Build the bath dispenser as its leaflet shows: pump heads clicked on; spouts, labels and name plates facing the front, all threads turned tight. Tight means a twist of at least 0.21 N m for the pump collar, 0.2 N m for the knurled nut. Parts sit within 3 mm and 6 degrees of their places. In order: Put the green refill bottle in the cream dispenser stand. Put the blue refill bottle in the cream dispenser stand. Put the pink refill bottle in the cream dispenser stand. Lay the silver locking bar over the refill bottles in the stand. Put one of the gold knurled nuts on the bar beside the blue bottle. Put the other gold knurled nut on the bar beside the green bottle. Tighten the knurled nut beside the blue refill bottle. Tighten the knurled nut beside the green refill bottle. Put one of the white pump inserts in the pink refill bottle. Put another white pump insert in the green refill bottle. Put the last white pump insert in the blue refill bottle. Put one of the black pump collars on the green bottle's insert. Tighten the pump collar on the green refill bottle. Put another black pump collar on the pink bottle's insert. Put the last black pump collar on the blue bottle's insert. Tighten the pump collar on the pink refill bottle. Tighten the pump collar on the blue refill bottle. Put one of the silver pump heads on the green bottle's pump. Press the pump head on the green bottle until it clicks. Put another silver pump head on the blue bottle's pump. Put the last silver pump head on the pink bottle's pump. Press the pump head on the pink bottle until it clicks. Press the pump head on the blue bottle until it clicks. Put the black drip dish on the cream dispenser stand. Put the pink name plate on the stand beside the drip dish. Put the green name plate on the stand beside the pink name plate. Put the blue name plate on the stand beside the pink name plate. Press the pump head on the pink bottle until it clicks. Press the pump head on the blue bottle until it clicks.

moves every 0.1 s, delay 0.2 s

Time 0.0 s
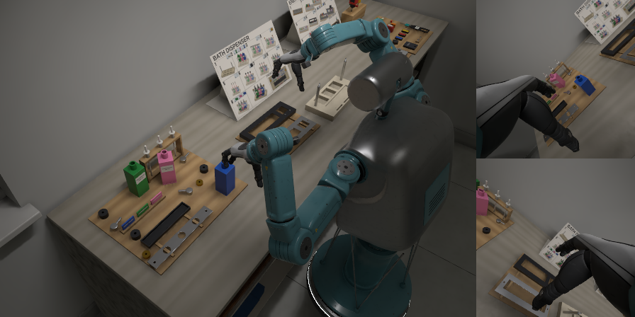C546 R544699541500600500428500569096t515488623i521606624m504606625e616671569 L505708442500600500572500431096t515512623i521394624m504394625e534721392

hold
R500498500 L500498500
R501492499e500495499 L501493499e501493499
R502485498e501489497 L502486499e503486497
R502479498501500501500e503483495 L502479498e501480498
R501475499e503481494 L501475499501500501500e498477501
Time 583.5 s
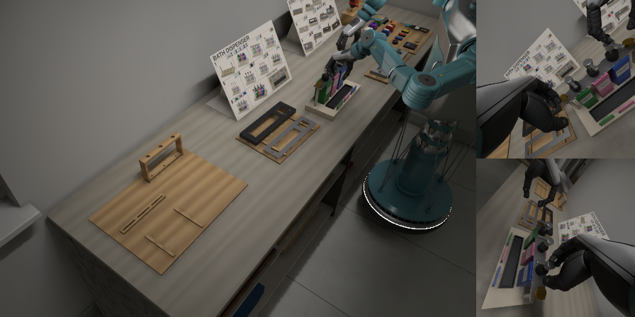C546 R621729647500600500408500461031t515524625i524570626m506570626e679675720 L602728594500600500581500442031t515476625i524430625m506430625e645687511

R500508499
R501508500m500501500
R501511501
R501514501i500502500
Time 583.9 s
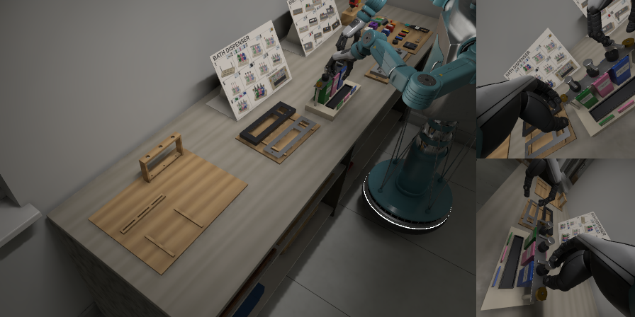C546 R621731646499600500408500461030t515524625i524569625m506569625e679676720 L602728594500600500581500442031t515476625i524430625m506430625e645687511

R502516501
R502517502m500503502
R502516502i501504501m500504502
Rm500505503
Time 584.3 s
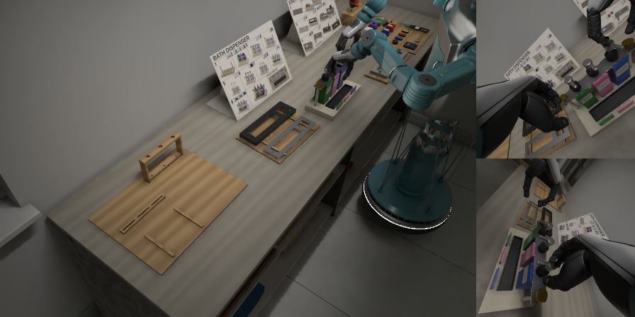C546 R621731646497600499408497461029t515524625i523567625m506567624e679677720 L603728594500600500581500442031t515476625i524430625m506430625e645687511

Ri501505501m501506503
Ri501505502
R502517502i501506502m501507504
R502521502
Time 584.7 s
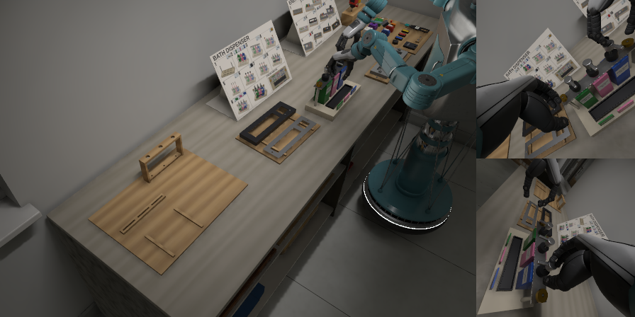C546 R621731646497600499408497460029t515524625i523568624m506568623e679677721 L603728594500600500581500442031t515476625i524430625m506430625e645687511

R502523502i501506502
Ri501507502m501508504
R501523502
R500523501i501508502m501510505
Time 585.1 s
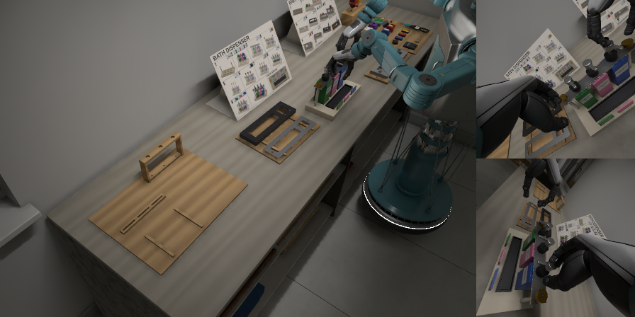C546 R621731646495600499408495460029t515524625i523567625m506567624e680678721 L603728594500600500581500442031t515476625i524430625m506430625e645687511

Ri501509502
R500523501m501511506
Ri502510503m501512506
Ri502511503m501513506
R501523502i502512503m501514506
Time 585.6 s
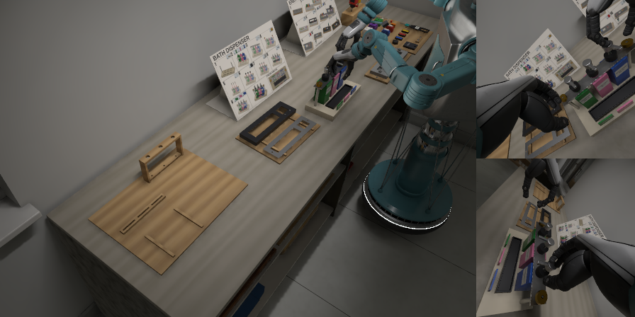C546 R620731646495600499408495460028t515524625i523567624m506567624e679678720 L603728594500600500581500442031t515476625i524430625m506430625e645687511

Ri502513502m501515505
Ri502513502m501515505
Ri502514502m501516505
hold
R500518502i502514502m501517506
R500507502i502515502
R500493503501501495500m501517505
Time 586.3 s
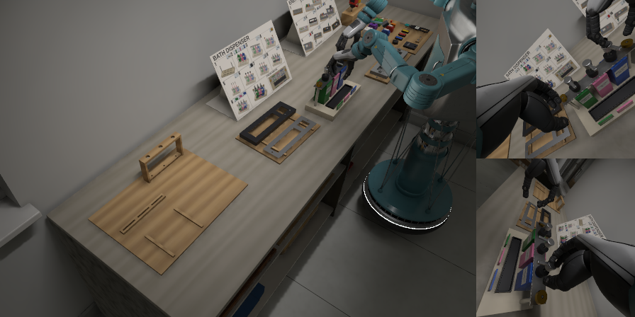C546 R621731646495600499408495461029t515524625i524568625m506568625e679678720 L603728594499600500581500442031t515476625i524430625m506430625e645687511

R500477505501503497500
R504469514500508498500i499493499m500504500
R510475528500513499500i499489499m499490497
R513488540500515500500i499489499m499487496
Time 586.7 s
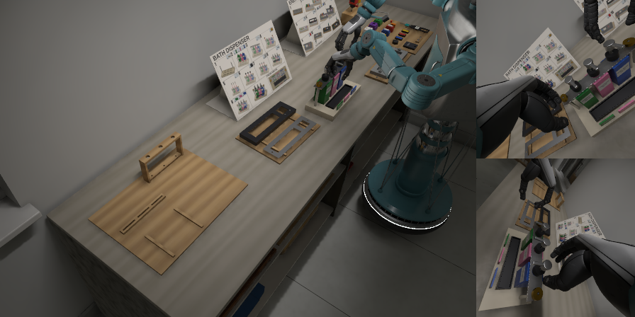C546 R621725648499600500407499464044t515524625i525582627m507584630e680675721 L602728594500600500581500442031t515476625i524430625m506430625e645687511

R513496544500516500500i499494499m500489497
R513502543500516499500m500495498
R513508541500516499500e527501519
R510515532500513500500e521504514
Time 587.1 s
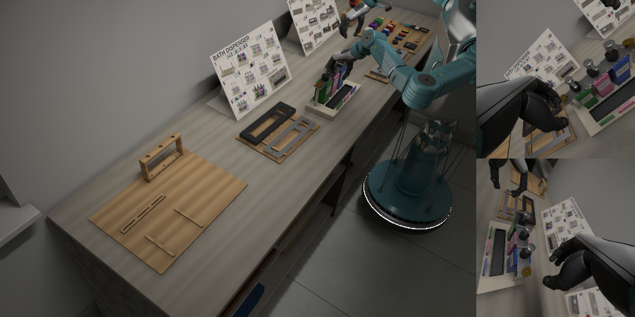C546 R627720664500600500401499486032t515524625i524570626m507571626e690672729 L602728595500600500581500442031t515476625i524430625m506430625e645687511

R506521518501508500500e509509507
R503521506501504499500
R500511501
hold
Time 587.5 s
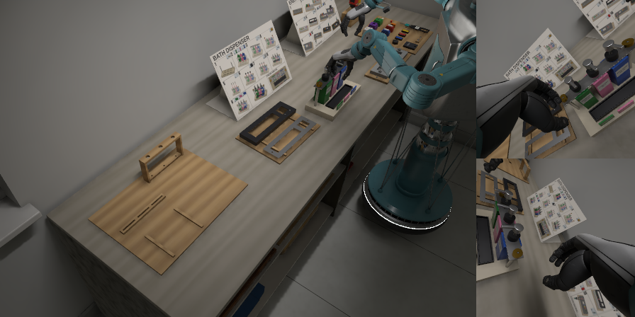C546 R631727675500600500400500502031t515524625i524569626m506570625e698674735 L603728595500600500581500442031t515476625i524430625m506430625e645686511

hold
hold
hold
hold
R499501500
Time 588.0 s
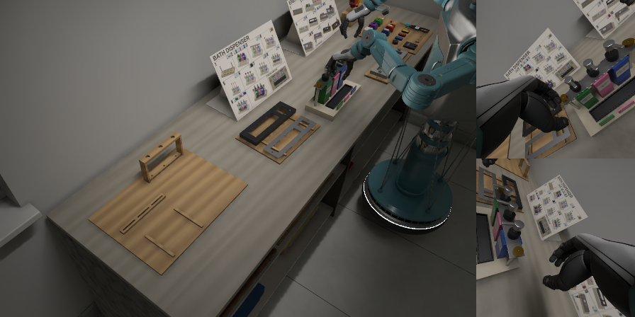C546 R631728676500600500400500502031t515524625i524569626m506570625e698675735 L602728594500600500581500442031t515476625i524430625m506430625e645687511

hold
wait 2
R502498502t500495500i500505500m500505500 L503498497t500506500i500495500m500495500
R504495505t500489500i500511500m500510500 L505496493t500511500i500490500m500489500
R504494506t500484500i500516500m500515500 L506494492t500516500i500485500m500485500
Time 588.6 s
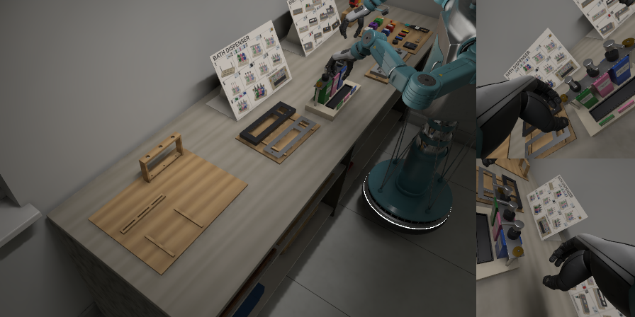C546 R630728676500600500400500502031t515524625i524569626m506570625e698675735 L602728594500600500581500442031t515476625i524430625m506430625e645687511

R504494507t500484500i500515500m500515500 L507494492t500515500i500485500m500485500
R505494508 L508493490
R506493508 L509493489
R506492509 L509492487
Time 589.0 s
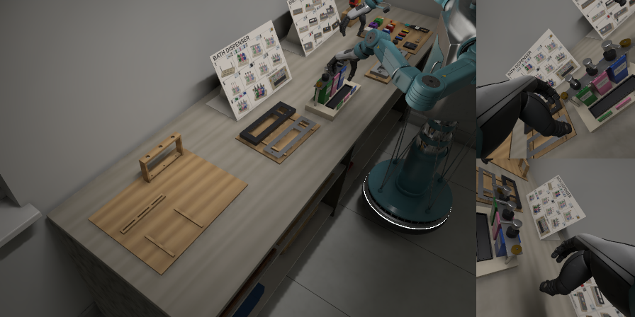C546 R632726678500600500400500502060t515510625i524584626m507584625e701675736 L605726591500600500581500442060t515490625i524415626m506415626e647686508

R506491510 L510491487
R506492509 L510491488
R506492508 L509492488
R505493507 L508493489
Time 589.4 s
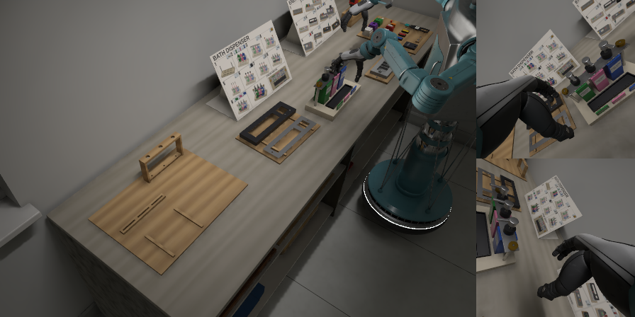C546 R635723682500600500400500502070t515504625i524589626m507589625e706674739 L609723586500600500581500442070t515496625i524411625m507411625e651684503

R505494507 L507494491
R504495507 L506495492
R503495506 L505495493
R502497503 L503497495
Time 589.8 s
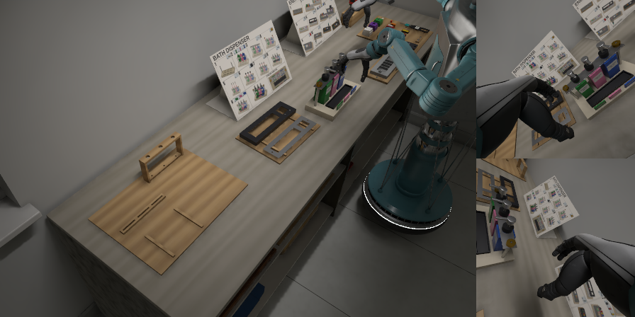C546 R637720685500600500400500502070t515504625i524589626m507589625e710674740 L612720581500600500581500442070t515496625i524411625m507411625e655683498

R501499501
L500500500
hold
hold
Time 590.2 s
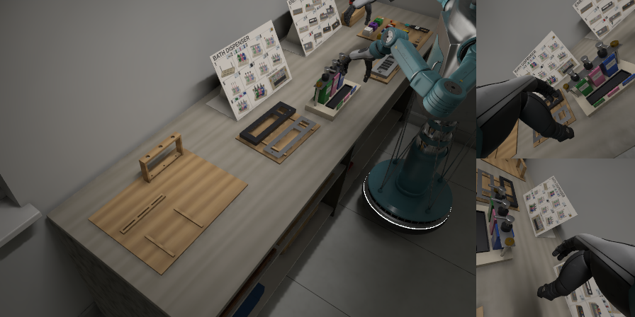C546 R638718686500600500400500502070t515504625i524589626m507589625e712674741 L614718579500600500581500442070t515496625i524411625m507411625e657683497

hold
hold
hold
hold
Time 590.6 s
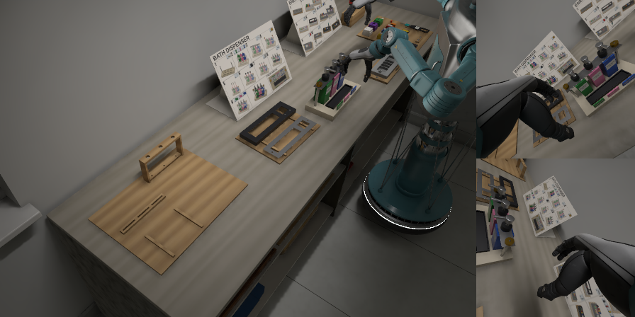C546 R638718686500600500400500502070t515504625i524589626m507589625e712674741 L614718579500600500581500442070t515496625i524411625m507411625e657683497

hold
hold
